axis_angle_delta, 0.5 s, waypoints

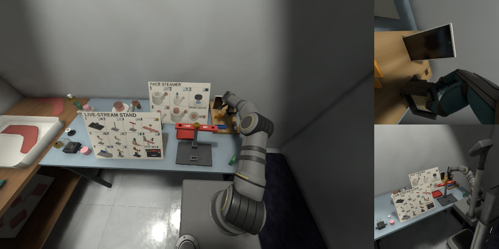R 693 -144 912, -1 -53 -85, 100 0 -1, 11, tips 13 25 104, 21 49 106, 6 50 105. Base. Head 2 52. Camera 16 161 1543, 62 2 -78, 4 -100 0

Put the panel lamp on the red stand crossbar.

position: -3.6 4.7 5.9; rotation: 0.75 -0.66 0.01 0.7; gripper: 0.0; thumb: 0.1 1.4 -0.4; index: -0.2 -0.8 -0.3; middle: -0.1 -0.6 -0.2
base: 0.0 0.0 0.0
head: -0.1 -0.2
